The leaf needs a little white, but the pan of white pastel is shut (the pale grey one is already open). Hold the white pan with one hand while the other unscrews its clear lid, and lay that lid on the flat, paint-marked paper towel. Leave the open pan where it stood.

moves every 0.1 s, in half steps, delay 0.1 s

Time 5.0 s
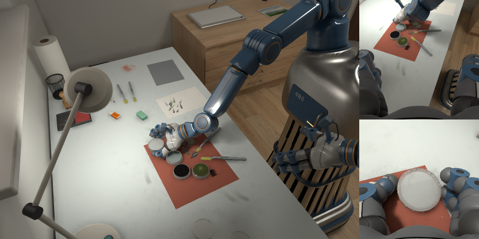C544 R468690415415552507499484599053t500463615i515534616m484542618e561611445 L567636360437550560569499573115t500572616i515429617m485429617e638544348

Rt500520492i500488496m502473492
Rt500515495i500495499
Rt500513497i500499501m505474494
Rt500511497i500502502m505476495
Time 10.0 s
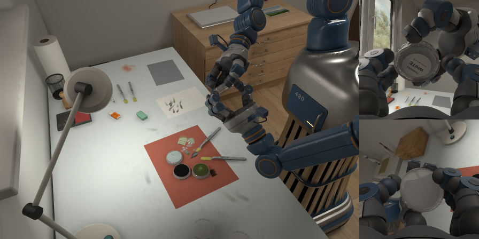C544 R522607393455538419456569557047t500465615i515526615m485544618e564543499 L525613389450441563581494559060t500542616i515459618m485459618e609594344

Lt500484495i500514496m500514496
Lt500474490i500522493m500522493
Lt500479492i500518495m500519495
Lt500483494i499516496m501516496
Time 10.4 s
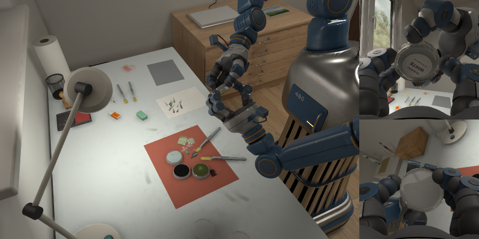C544 R522607393455538419456569557047t500465615i515526615m485544618e564543499 L525613389450441563581494559052t500537615i516462617m484462617e609594344

Lt500486496i499513497m501514497
Lt500487496m501513497
Lt500488497i499512497
Lm501512497
Rt500507498m502485497 Lt500489498i499511498m501512498
Rt500502500m501495500 Lt500489497
Rt500499500i500501500m500501500 Lm501511498
Rt500499500i500502500m500501500
Rt500498500i500503500m500502500 Li499510498
Rt500498500i500503500m501502500 Lt500490498m502510498
Rt500492500i500510501m501506500
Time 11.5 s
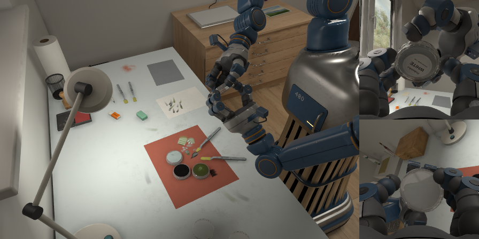C544 R522607393455538419456569557053t500462616i515528615m484547618e564543499 L525613389450441563581494559053t500538615i516462617m484462617e609594344

Rt500490500i500516502m501509499 Li498509498
Ri500515502m500506499
Ri500511501m500502499
Ri500507501m500498500
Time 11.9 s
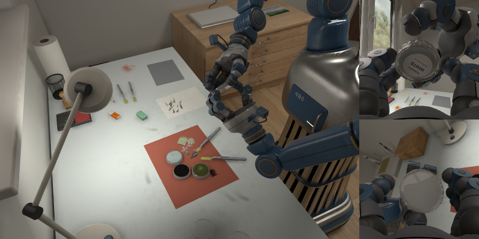C544 R522607393455538419456569557072t500454616i515542617m485553617e564543499 L525613389450441563581494559053t500538616i515462617m485462617e609594344

Rm500496500 Lm502509498
Rm500495500
Rm500495500
R501498502
hold
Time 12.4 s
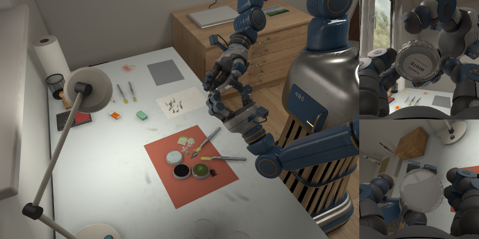C544 R522607393455538419456569557072t500453616i515546618m485548617e564543499 L525613389450441563581494559053t500538616i515462617m485462617e609594344

R499498503498500496500
R498500501502498486500
R498500501506496475500
R500498500507494470500
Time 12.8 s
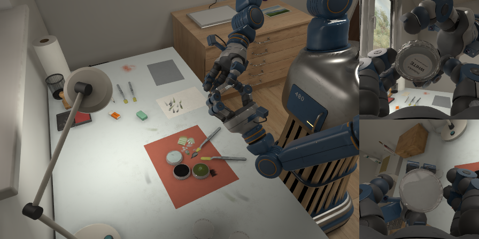C544 R522607394459542419460572557071t500453616i515546618m485547617e564543499 L525613389450441563581494559053t500538616i515462617m485462617e609594344

R501500502508492467500
R502500499508492467500
R500500500507494465500
R500500500509494464500
